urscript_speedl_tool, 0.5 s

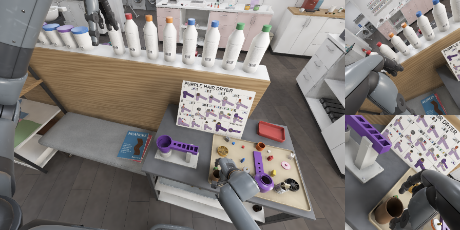R 224 695 250, -1 100 2, 9 -2 100, 35, tips 17 11 124, 27 82 125, 6 44 75, -13 40 67. L -198 154 456, 0 100 0, -10 0 -99, 96, tips 17 13 122, 29 -106 123, 6 -107 125, -18 -107 121. Base. Camera 1625, 0 75 66, 100 0 0

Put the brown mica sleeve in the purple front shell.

speedl(in_tool([0.001, -0.001, 0.032, 0.00, 0.00, 0.00]), a=5) # right
rq_move(180) # right
set_thumb([0.000, 0.010, 0.000]) # right
set_index([0.000, -0.009, -0.001]) # right
set_middle([0.000, 0.000, 0.000]) # right
set_ring([0.000, 0.000, 0.000]) # right
speedl(in_tool([0.000, 0.000, 0.000, 0.00, 0.00, 0.00]), a=5) # left
rq_move(0) # left
set_thumb([0.000, 0.000, 0.000]) # left
set_index([0.000, 0.000, 0.000]) # left
set_middle([0.000, 0.000, 0.000]) # left
set_ring([0.000, 0.000, 0.000]) # left
set_base([0.000, 0.000, 0.000])
